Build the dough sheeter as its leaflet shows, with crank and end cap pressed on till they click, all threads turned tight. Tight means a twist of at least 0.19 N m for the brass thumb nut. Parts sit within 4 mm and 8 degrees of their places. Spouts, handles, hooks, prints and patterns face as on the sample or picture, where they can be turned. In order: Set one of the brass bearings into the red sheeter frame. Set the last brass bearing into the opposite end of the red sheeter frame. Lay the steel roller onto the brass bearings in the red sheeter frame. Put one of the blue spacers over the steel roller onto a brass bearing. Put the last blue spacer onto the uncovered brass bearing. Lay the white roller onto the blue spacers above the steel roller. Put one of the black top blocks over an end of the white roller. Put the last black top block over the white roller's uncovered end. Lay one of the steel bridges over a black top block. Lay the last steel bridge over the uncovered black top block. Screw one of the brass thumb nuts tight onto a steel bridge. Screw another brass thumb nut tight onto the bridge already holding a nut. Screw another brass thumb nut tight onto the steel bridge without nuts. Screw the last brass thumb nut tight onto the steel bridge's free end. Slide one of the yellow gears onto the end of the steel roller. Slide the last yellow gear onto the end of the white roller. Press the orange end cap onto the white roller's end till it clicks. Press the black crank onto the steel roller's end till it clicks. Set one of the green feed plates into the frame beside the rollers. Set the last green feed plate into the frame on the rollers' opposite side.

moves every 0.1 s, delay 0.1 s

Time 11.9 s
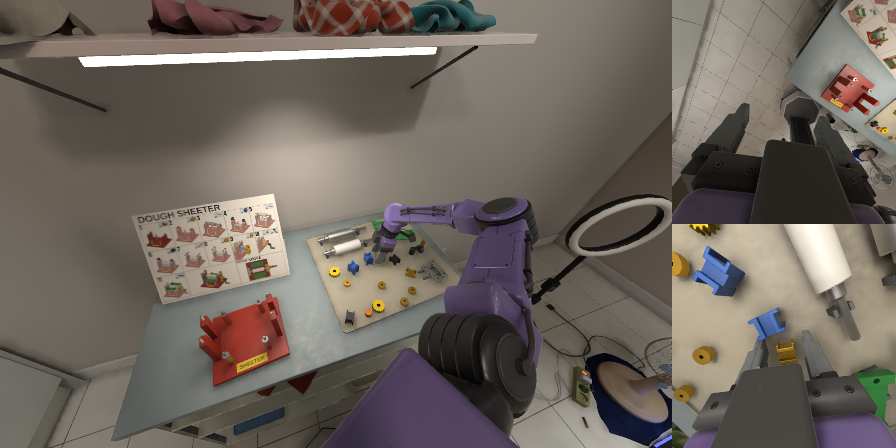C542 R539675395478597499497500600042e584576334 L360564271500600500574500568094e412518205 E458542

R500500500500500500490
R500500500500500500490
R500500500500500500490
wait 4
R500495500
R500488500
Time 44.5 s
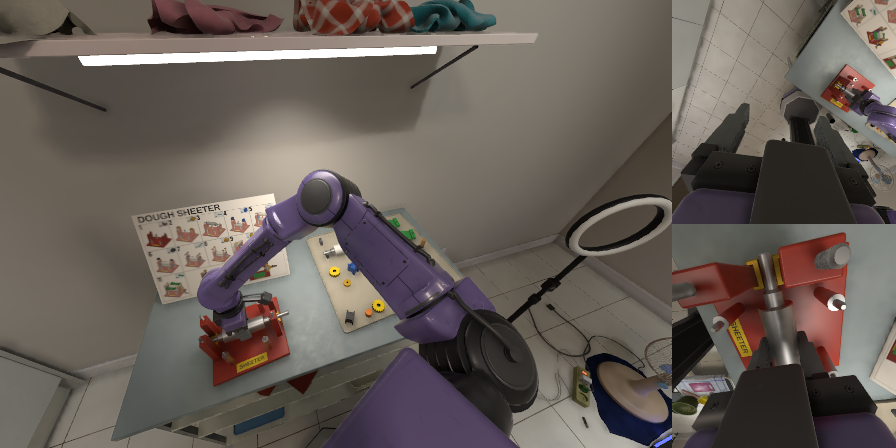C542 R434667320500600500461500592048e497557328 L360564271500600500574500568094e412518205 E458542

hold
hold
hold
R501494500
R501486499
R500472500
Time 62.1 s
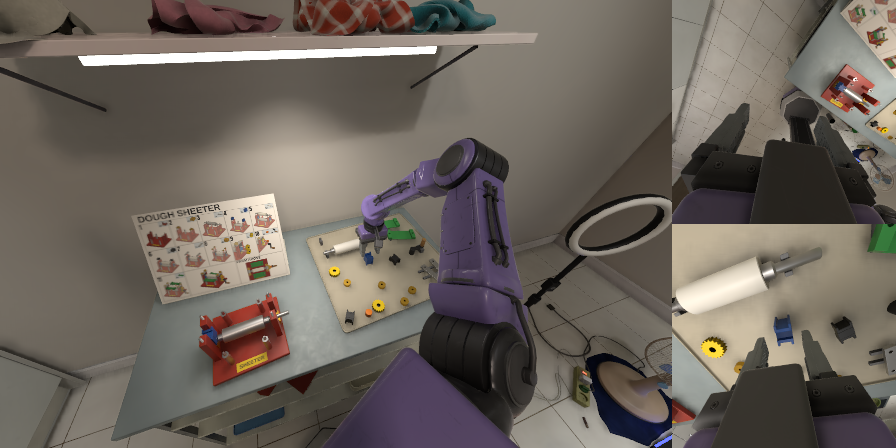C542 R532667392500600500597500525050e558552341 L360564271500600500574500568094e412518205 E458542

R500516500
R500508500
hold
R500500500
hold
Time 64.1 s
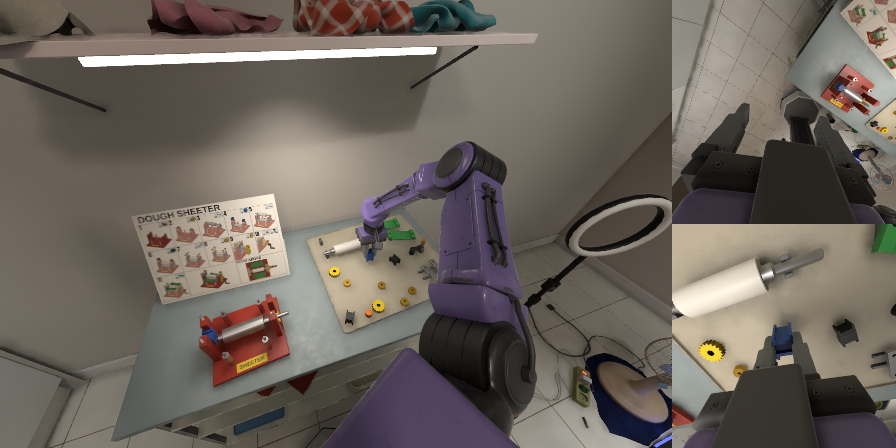C542 R531663391500600500597500525026e560547338 L360565271500600500574500568094e411518205 E458542

R478439482499499500500
R468449473499498500500
R455464463499497500500
R446476457e475472484
R441483452499497500500e471476486
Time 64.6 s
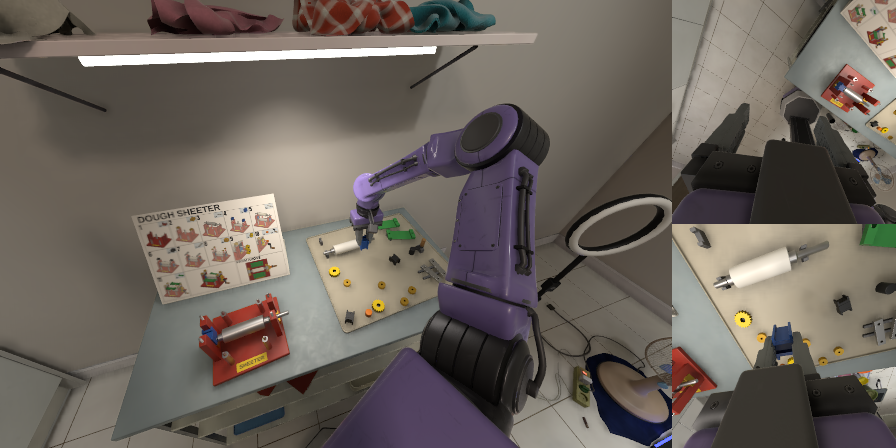C542 R521641383500600500596500527026e558533330 L360564271500600500574500568094e411518205 E458542

R440486451499497500500e469479486
R439487450499496500500e466481486
R439488450499496500500e464484486
R439489449499496500500e463487486
R439490449e462489485
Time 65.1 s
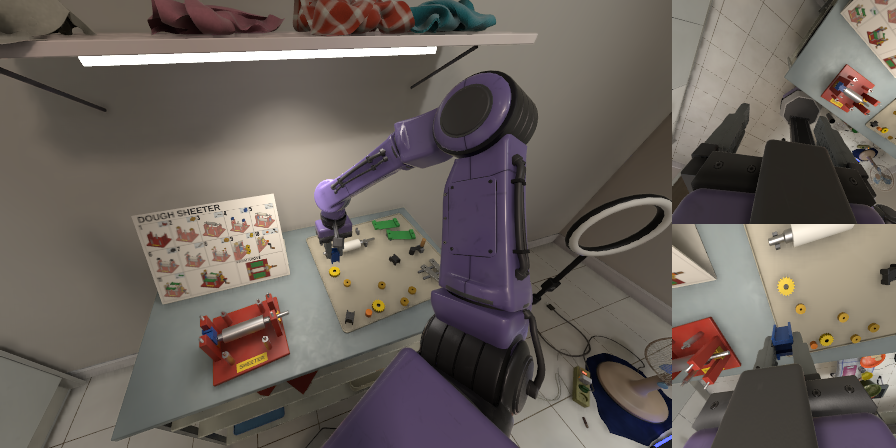C542 R495635362501600500595500531026e544524323 L360564271500600500574500568094e412518205 E458542

R438491449499497501500e461492484
R439492450499497501500e460495484
R442493453499496501500e462498485
R446495456e464500486
R455501462500497500500e467503489
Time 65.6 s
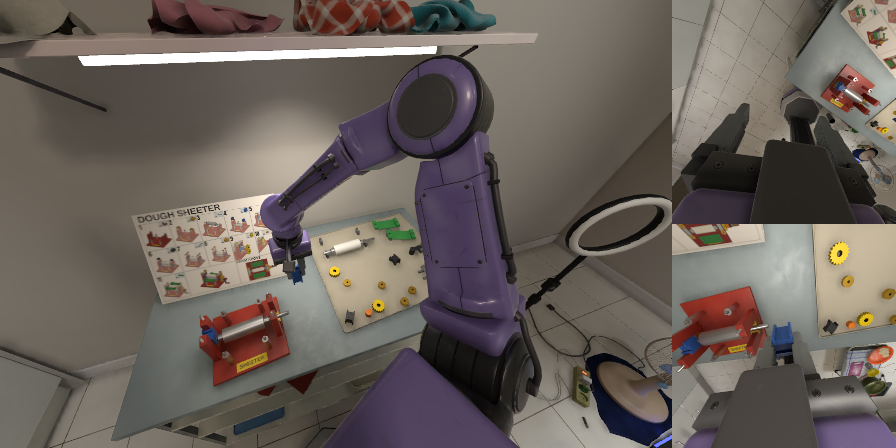C542 R470630341501600499593499536026e527520316 L360564271500600500574500568094e412518205 E458542

R463508470e470506492
R475518479e474510498
R485525488499499501500e478512502
R494524495
R498517499
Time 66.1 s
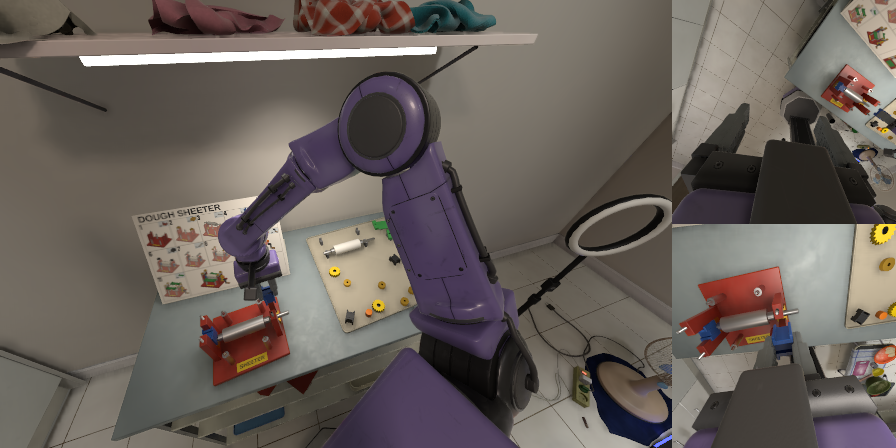C542 R455635329501600499592499538026e514523313 L360564271500600500574500568094e412518205 E458542

R500509500
hold
R500501499
hold
hold
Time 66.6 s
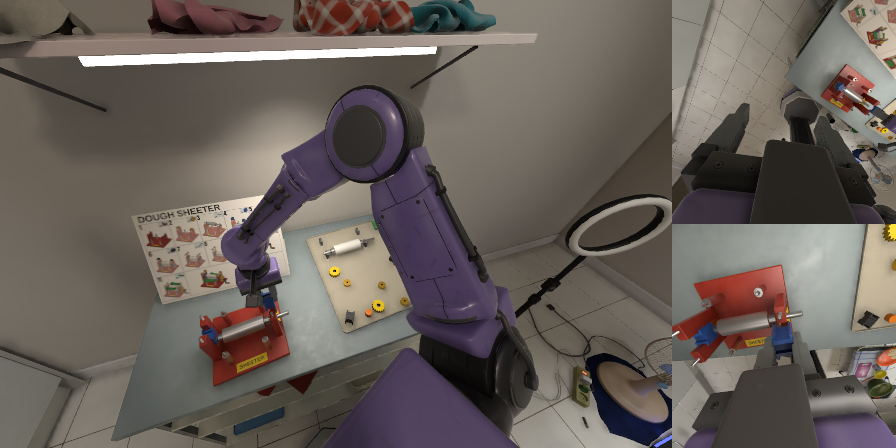C542 R454640328501600499592500539026e511525314 L360564271500600500574500568094e412518205 E458542

hold
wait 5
R500502500
R500505500
R500508500501500500500
R500511500
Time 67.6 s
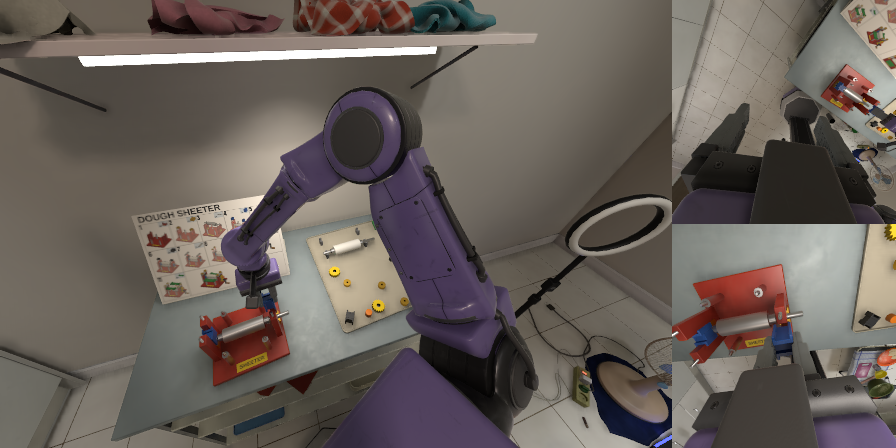C542 R454641328501600499592500539026e510525314 L360564271500600500574500568094e412518205 E458542

R501516500
R501523500
R501529500
R500532500
R500529500
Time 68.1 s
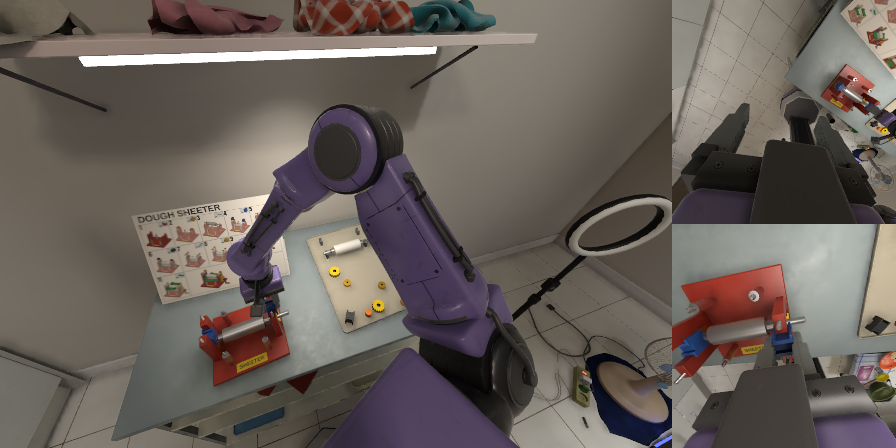C542 R454651328501600500592499539026e504530315 L360564271500600500574500568094e412518205 E458542

R500524500
R500516500
R500510499
R500505500
R500502500
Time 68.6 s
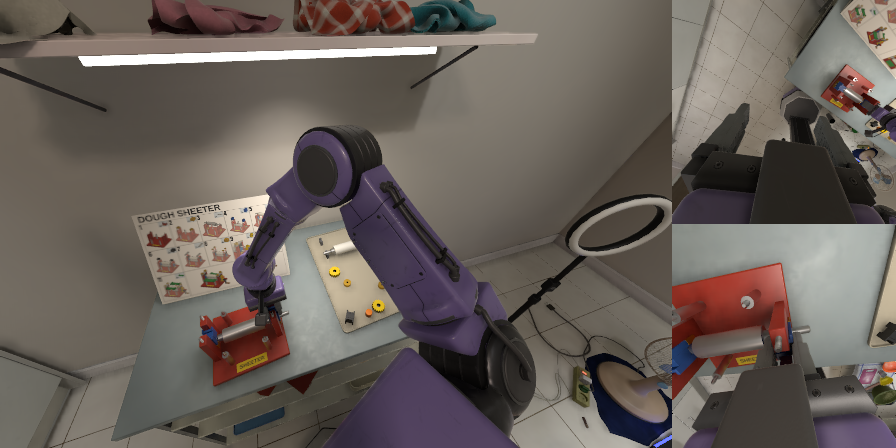C542 R454659328501600500592500539026e500535316 L360564271500600500574500568094e412518205 E458542

hold
hold
R500501500500500500510
R500501500500500500509
hold
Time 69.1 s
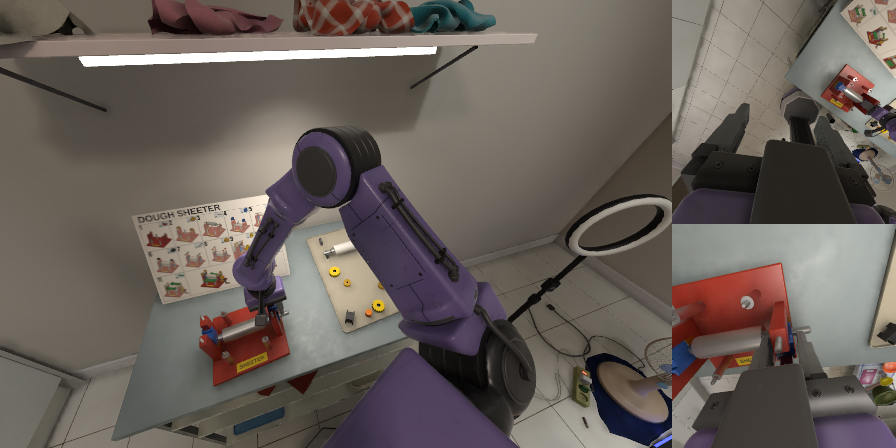C542 R454659328501600500592500539035e500535316 L360564271500600500574500568094e412518205 E458542

hold
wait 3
R500495500
R500488500
R500475500
R501463500e522480497
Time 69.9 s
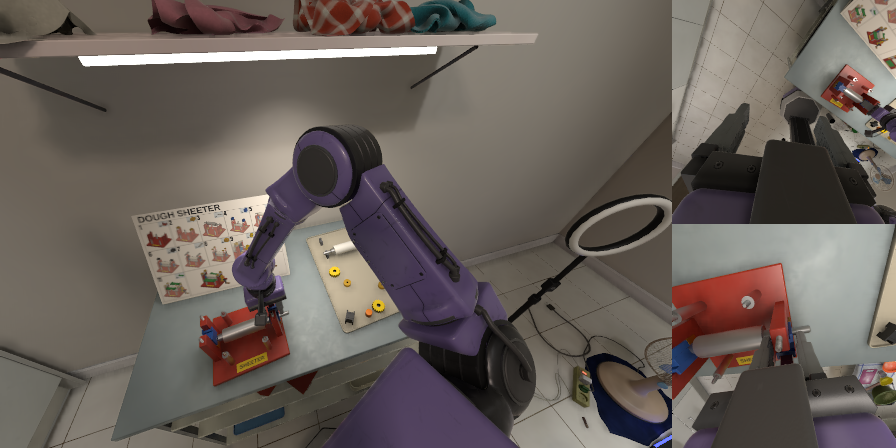C542 R454657328501600500592500539035e502533315 L360564271500600500574500568094e412518205 E458542

R502454501500499500500e528476497
R503452504500498500500e531477497
R508460510499494500500e529482501
R514472519499489500500e529490508
R524487531500482500500e532499519
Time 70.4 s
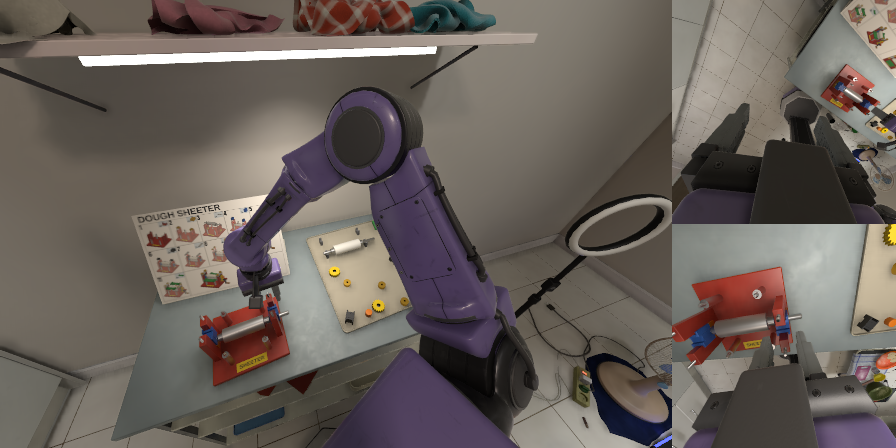C542 R455639330500600500591500541035e512524314 L360564271500600500574500568094e412518205 E458542

R531497541500477500500
R539504550500472499500
R543507556500469499500
R545508559500466500500
R545509559500466500500e548527530
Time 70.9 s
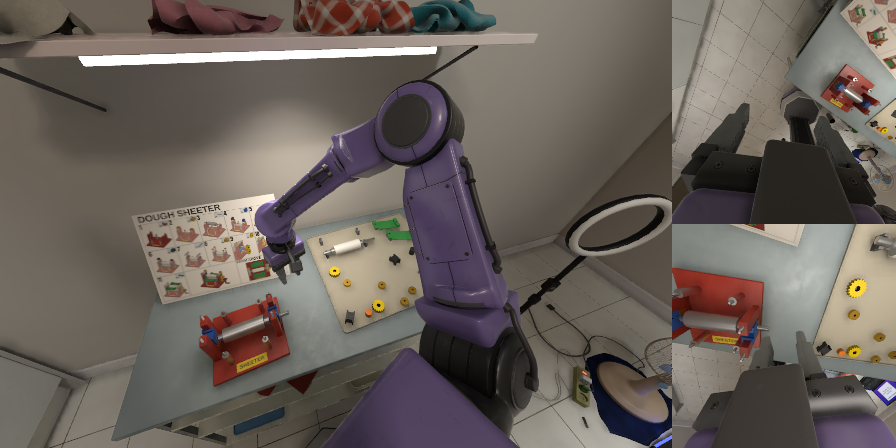C542 R469637347500600499571500570035e528527325 L360564271500600500574500568094e412518205 E458542

R546510559501466500500e547531527
R546512559501466500500e543533523
R545512560501466500500e539533519
R545513559501466500500e533535517
R545514559501466499500e528535514
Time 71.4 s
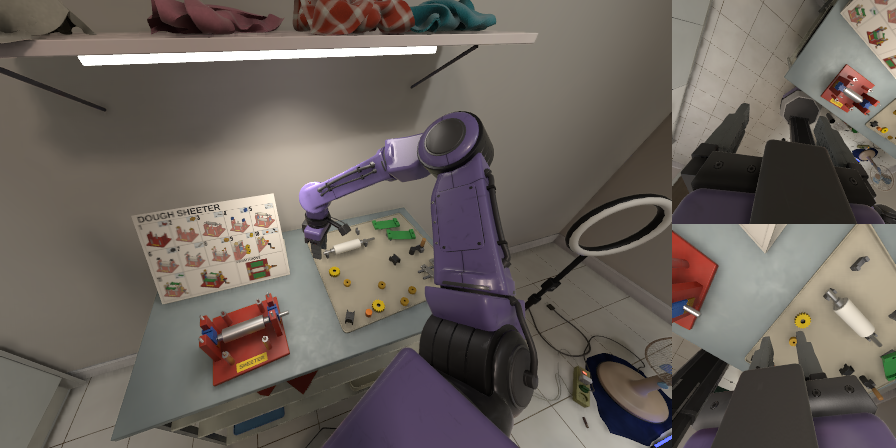C542 R490642376500600499522501598035e551543338 L360564271500600500574500568094e411518205 E458542

R544515558501466499528e521536513
R541518555501468500500
R537522550501472500500
R529530540501478500500
R521535529501484500500
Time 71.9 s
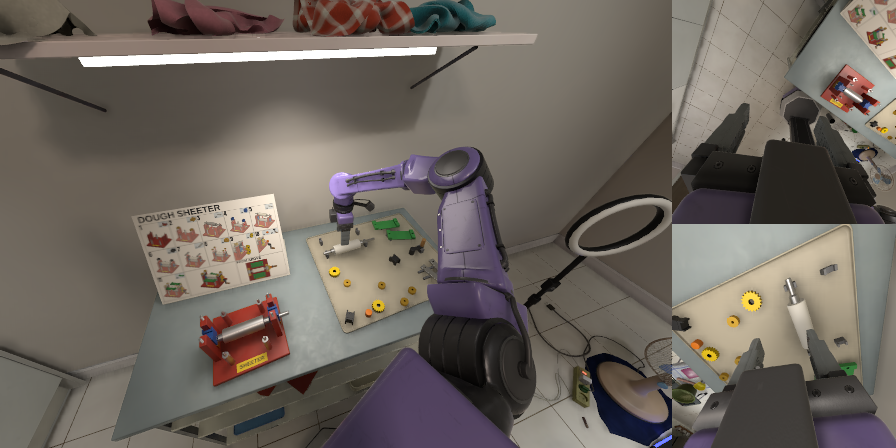C542 R509650400500600499474501597063e557559343 L360564271500600500574500568094e411518205 E458542

R511537518501490500500
R505533510501494500500
R500525504
R498516501
R498508500
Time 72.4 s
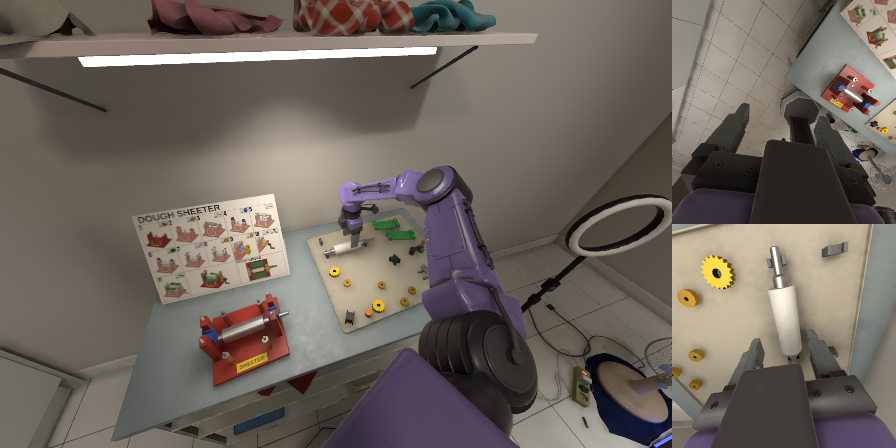C542 R514665406501600499462501592063e552567346 L360565271500600500574500568094e412518205 E458542

hold
hold
R500500500
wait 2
R497502501
R494505501500501500500
R492511502
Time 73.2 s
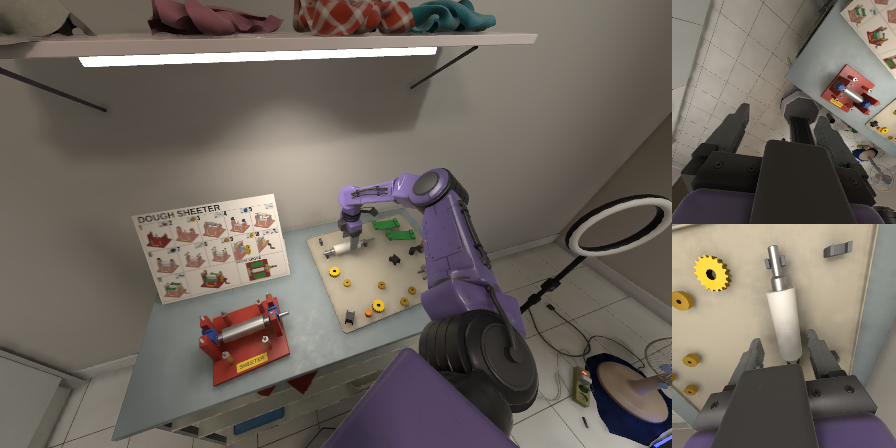C542 R513666406500600500462500592063e552567346 L360565271500600500574500568094e412518205 E458542

R493517501
R495520501500501501500
R498520500
R500516500
R501511500
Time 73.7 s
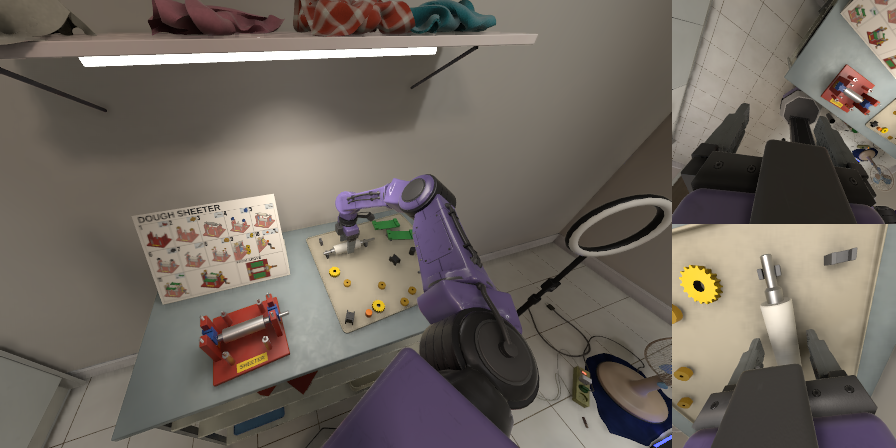C542 R511674407500600500463500593063e547573347 L360565271500600500574500568094e412518205 E458542

R500505500
hold
hold
hold
hold
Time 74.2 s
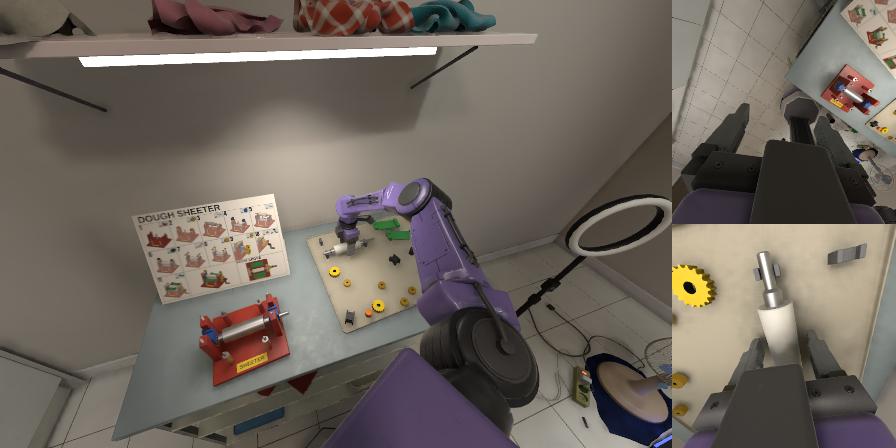C542 R511676407500600500463500593063e546574347 L360565271500600500574500568094e412518205 E458542

R500500500500500500460
R500500500500500500460
R500500500500500500460
R500500500500500500490
R500500500500500500490
R500500500500500500490
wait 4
R500494500
R500488500
R500474500
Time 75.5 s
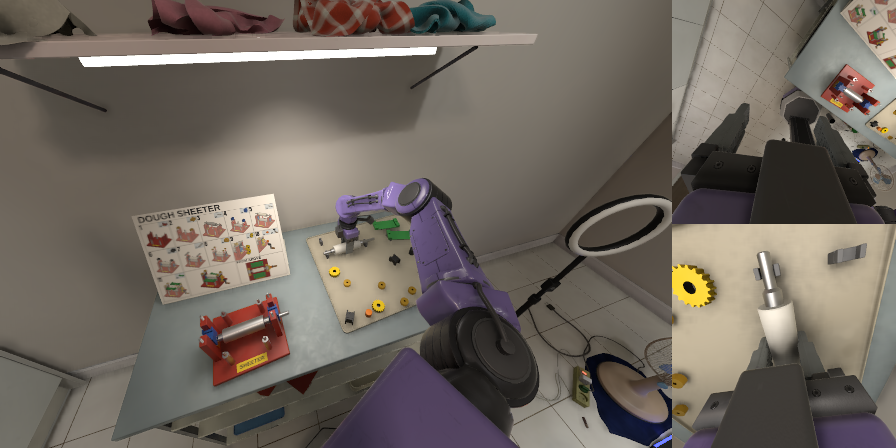C542 R511676407500600500463500593038e546574347 L360565271500600500574500568094e412518205 E458542

R499461498e515479496
R495445494e519471494
R490437488e519467492
R480439478e515465490
R472448467e509467490
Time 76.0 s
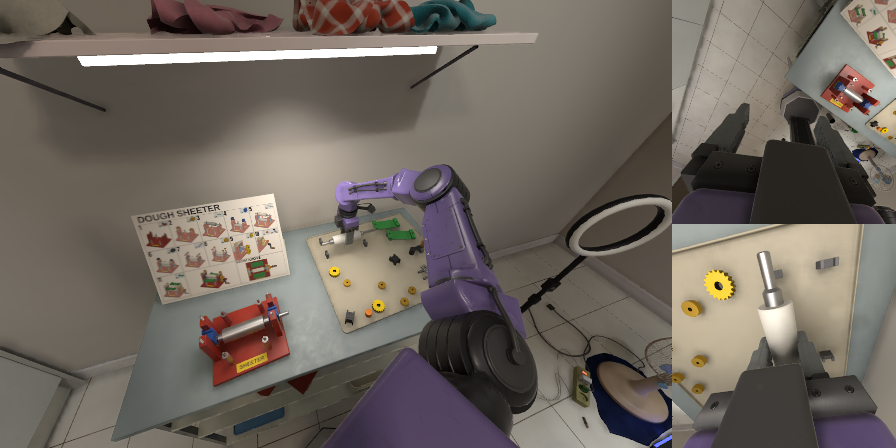C542 R509659405499600500463500593038e553564345 L360564271500600500574500568094e411518205 E458542

R461462456e502471491
R455472449
R451480444
R450483443499499500500
R450485443e476478493
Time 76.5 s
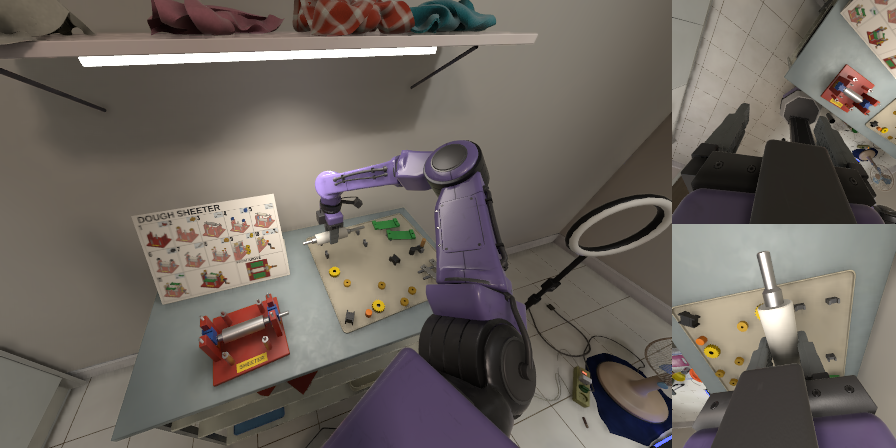C542 R493642387500600500463500593038e553550341 L360564271500600500574500568094e411518205 E458542

R450487443e473481493
R450488442e469482492
R450489442e465482490
R450489442e462483488
R450491443500499501500e459485487
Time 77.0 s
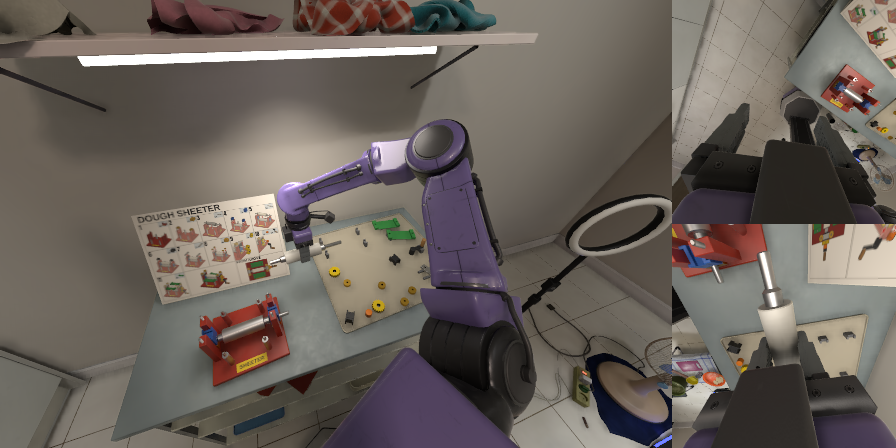C542 R470637360500600500463500593038e537540336 L360564271500600500574500568094e412518205 E458542

R450492443e457488485
R450493442e456490483
R451494443e455494481
R452495445
R457498451
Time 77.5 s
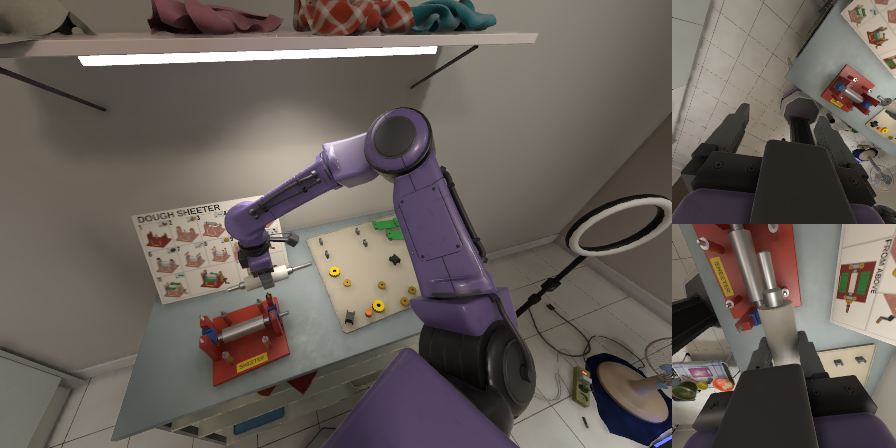C542 R448634335500600500462500592038e518535329 L360564271500600500574500568094e412518205 E458542

R463503458
R473514469
R482525480
R491532490
R497531497e487517504
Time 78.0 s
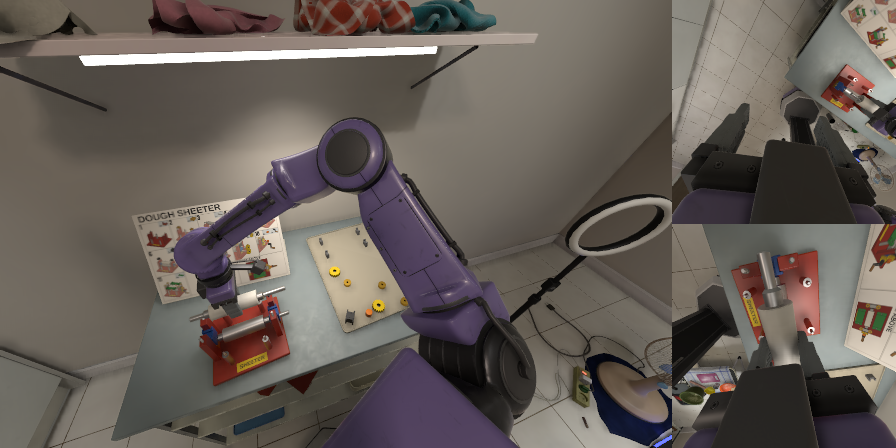C542 R435638321500600500462500592038e506537323 L360564271500600500574500568094e412518205 E458542

R500524500
R501515500
R501507500
hold
hold
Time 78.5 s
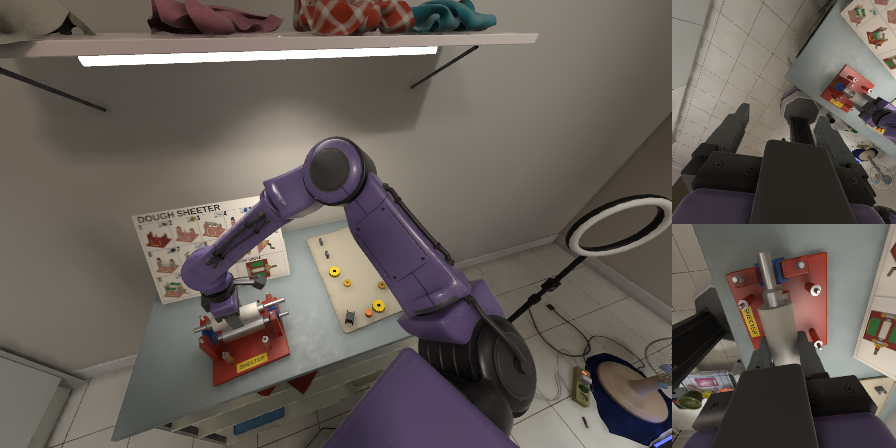C542 R434648320499600500462500592038e502543324 L360564271500600500574500568094e412518205 E458542

hold
hold
hold
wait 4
R500504500
R500510500
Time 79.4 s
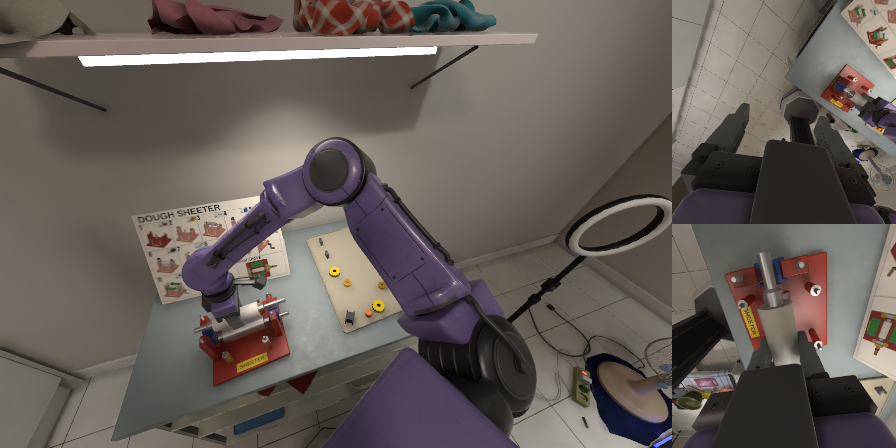C542 R434648320499600500462500592038e502543324 L360564271500600500574500568094e412518205 E458542

R501516500
R501517499
R500515500
R500512500
R500508500
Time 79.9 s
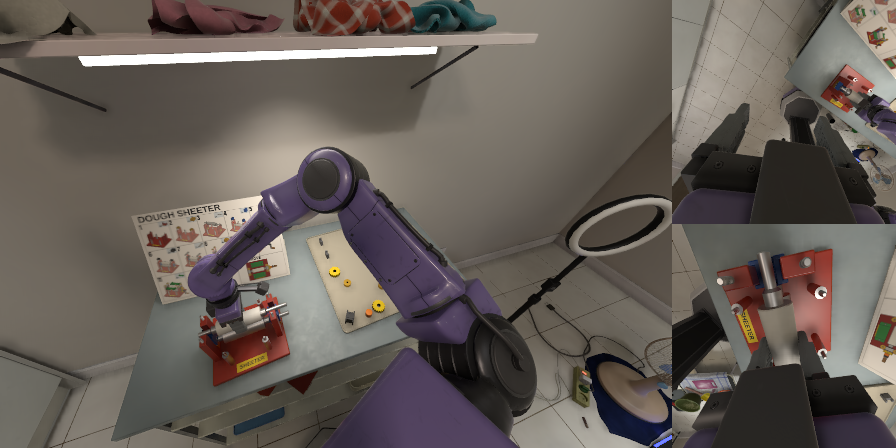C542 R434656320499600500462500592038e499546324 L360564271500600500574500568094e412518205 E458542

R501505499
R501503499
hold
R500500500500500500500
hold
hold
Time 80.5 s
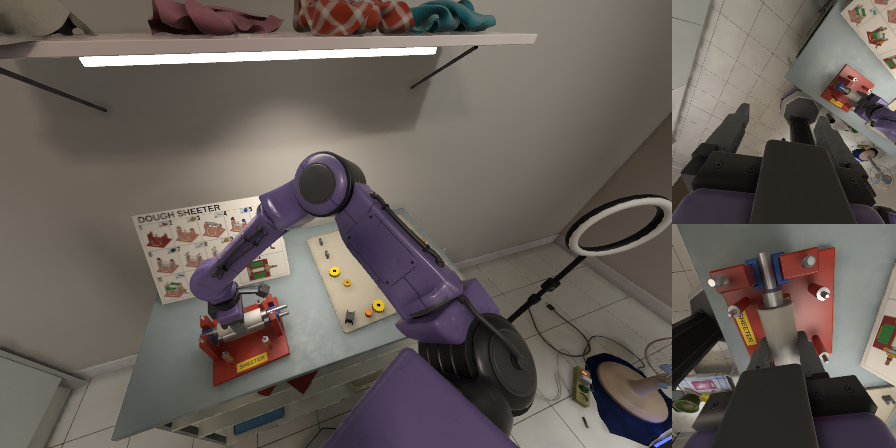C542 R434657320500600500462500592038e498548324 L360564271500600500574500568094e412518205 E458542

R500501500500500500510
R500501500500500500508
hold
hold
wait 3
R500495500
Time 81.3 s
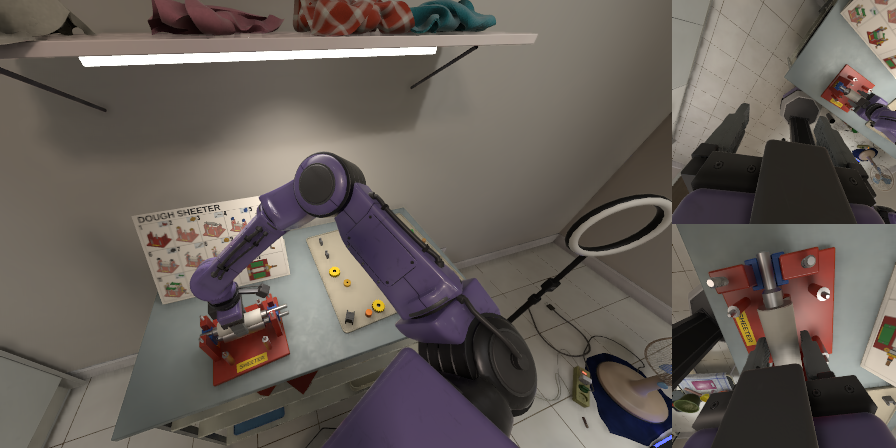C542 R434658320500600500462500592046e498548324 L360564271500600500574500568094e412518205 E458542

R500487500
R500473500
R501462500
R503453500500502500500
R507453501500505499500e521476498
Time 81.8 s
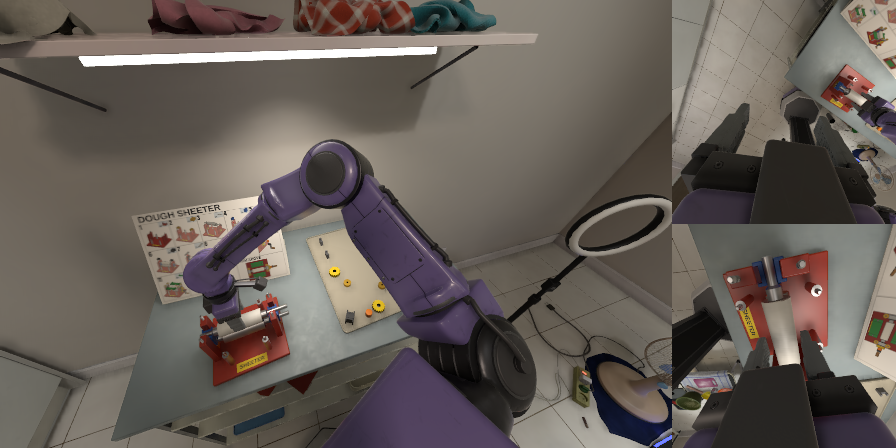C542 R434646320500600500462500593046e502541323 L360564271500600500574500568094e412518205 E458542

R515462502499512498500
R525475505499520497500
R539489508499530496500
R550497510499539495500
R560502511498547494500
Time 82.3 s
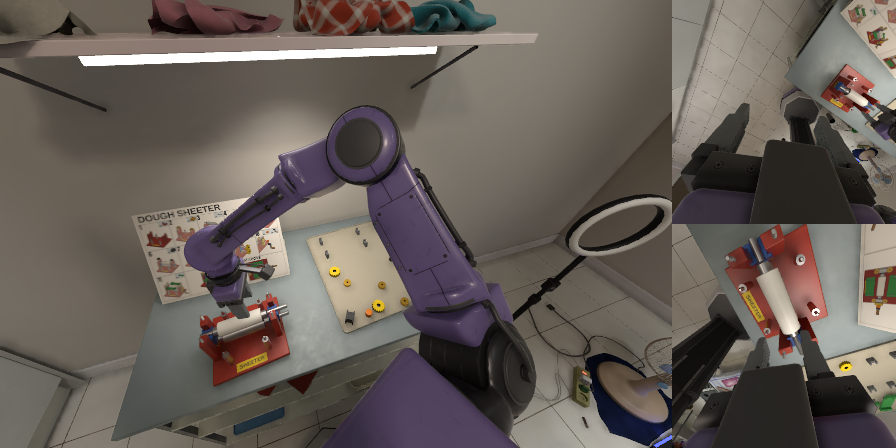C542 R447635322503600499495502600046e513530322 L360564271500600500574500568094e412518205 E458542

R566504511497552493500
R569507511496555493500e533481495
R569509511496555493500e533485496
R569512512496555494500e533488498
R568514512495555494500e532491499
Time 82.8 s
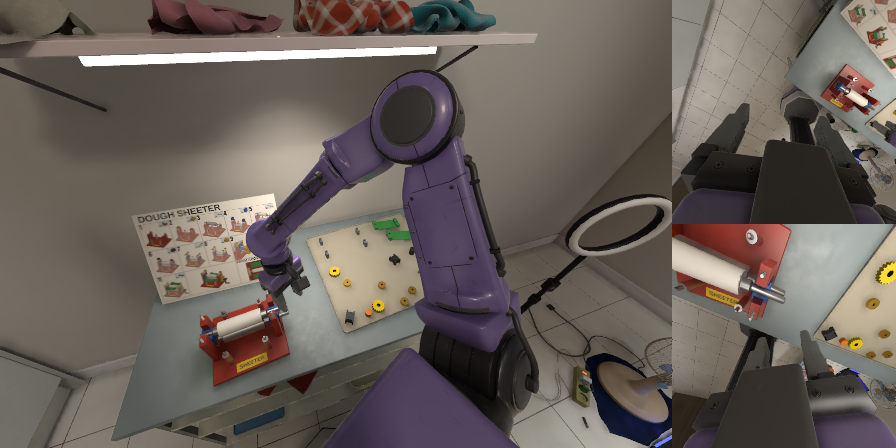C542 R476638327507599488569503572046e527522319 L360564271500600500574500568094e412518205 E458542

R567517511494555495500e532494501
R565520511494554496504e531499504
R560523510495549496500e528503507
R552527509495543497500e522508512
R540535507496533498500e511516518
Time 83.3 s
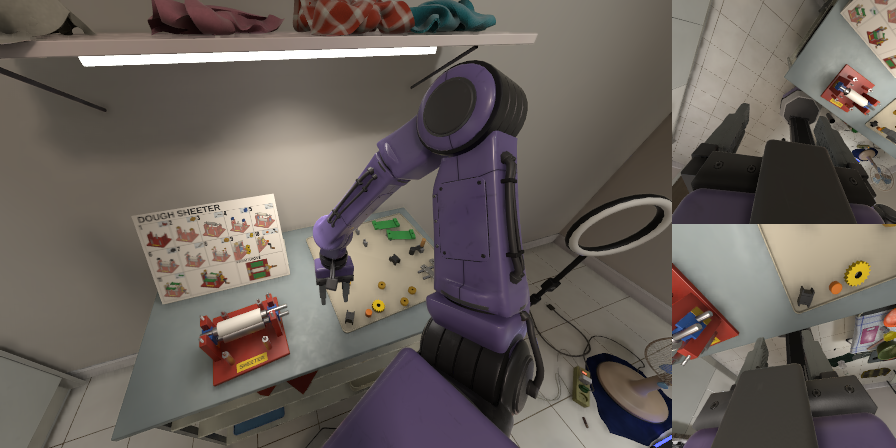C542 R501646332500597477600502508050e538521320 L360564271500600500574500568094e411518205 E458542

R528541506497523498500e502523524
R517542504499513498500
R508536502500507499500
R503526501
R501517500
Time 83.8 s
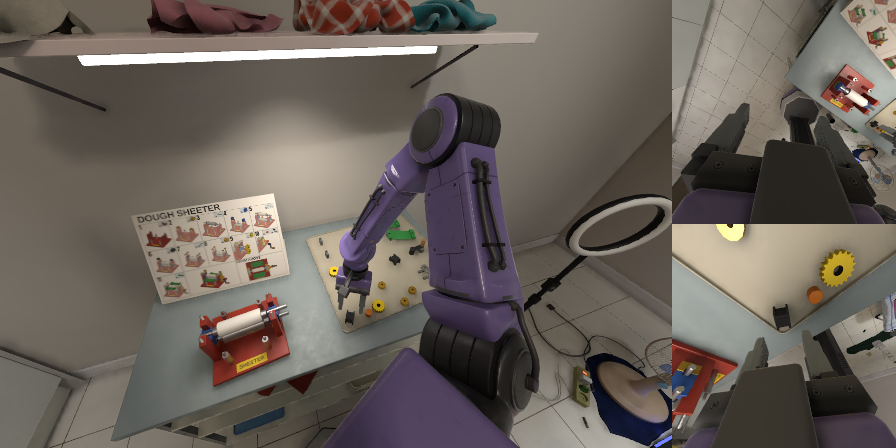C542 R511662333495596474598500479050e540530330 L360564271500600500574500568094e412518205 E458542

hold
R500504499
hold
hold
hold
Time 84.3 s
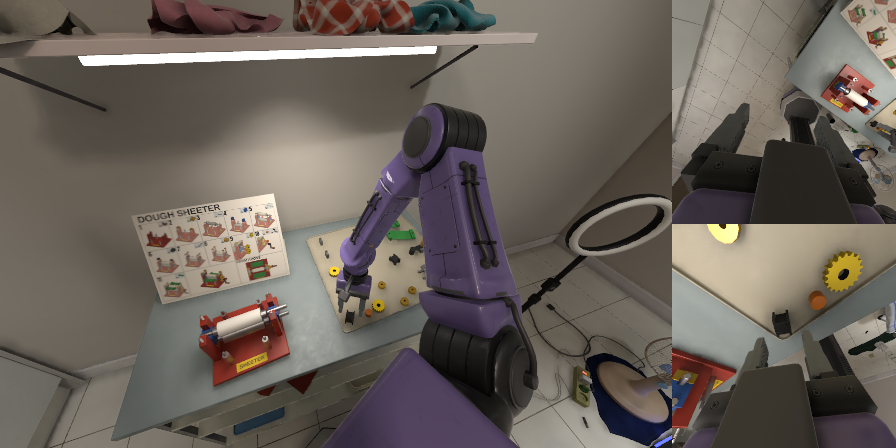C542 R511666333495597475598500479050e539534332 L360564271500600500574500568094e412518205 E458542

hold
R500504500
R500511500
R499519500
R499524500
R499522500
R500516500
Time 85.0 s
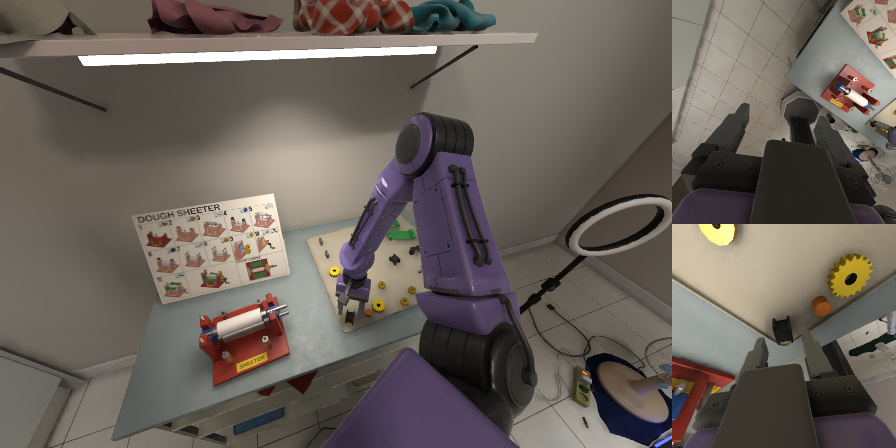C542 R511672333495597475598500479050e535540337 L360564271500600500574500568094e412518205 E458542

R500508500500500500500
hold
hold
hold
hold
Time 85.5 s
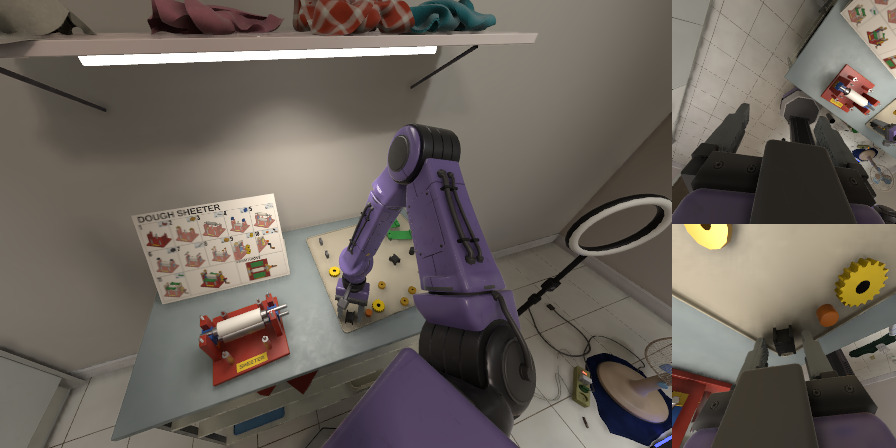C542 R510675333495597475598500479050e535542338 L360564271500600500574500568094e412518205 E458542

R501500500500500500460
R501500500500500500460
R500500500500500500467
hold
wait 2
R500494499
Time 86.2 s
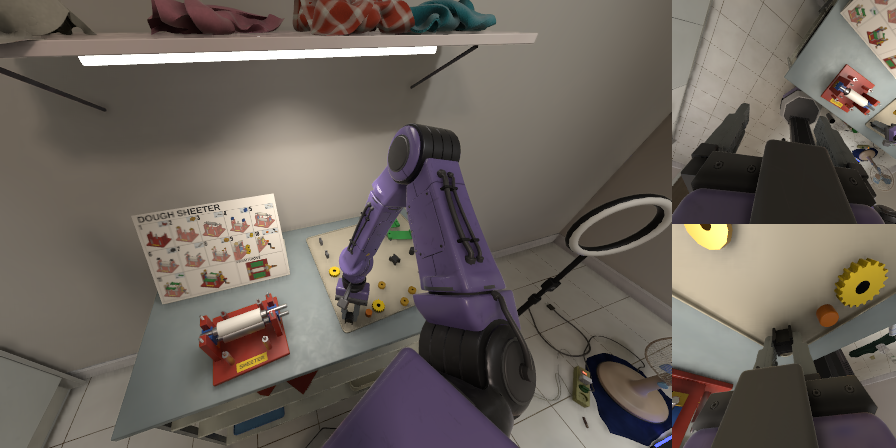C542 R511676333495597474598500479026e535542338 L360564271500600500574500568094e412518205 E458542

R500487499
R500473500
R499460500
R494444499500499500500
R487436496500497500500e517456462
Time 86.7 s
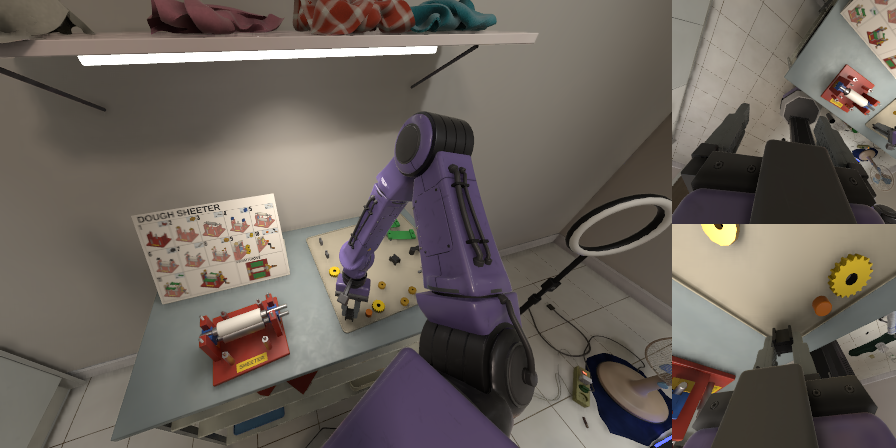C542 R510668333495597475598500479026e537535333 L360564271500600500574500568094e412518205 E458542

R473437493500495500500e509462463
R460446490499492500500
R445460488499490499500
R434471486499488500500
R427479484500487500500
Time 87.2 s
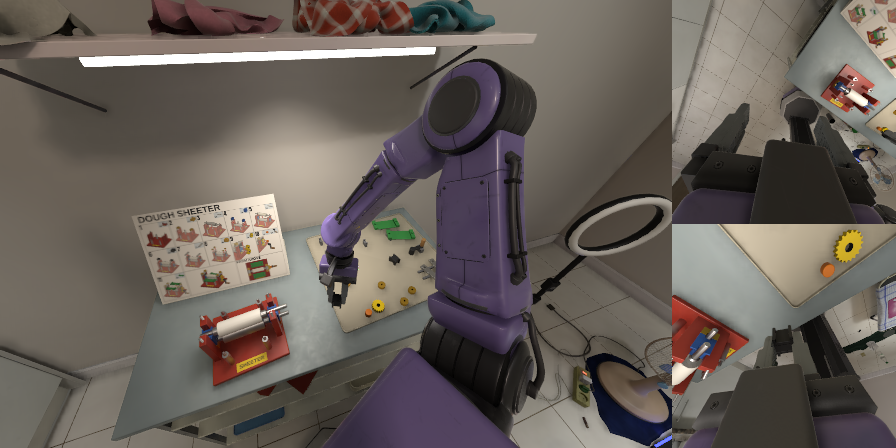C542 R495642330498597475599500489026e535520318 L360564271500600500574500568094e411518205 E458542

R425482483500487501500
R424485482500487501500
R424487482499487501500
R423489482499486501500e454519497
R423491483499486501500e453523496
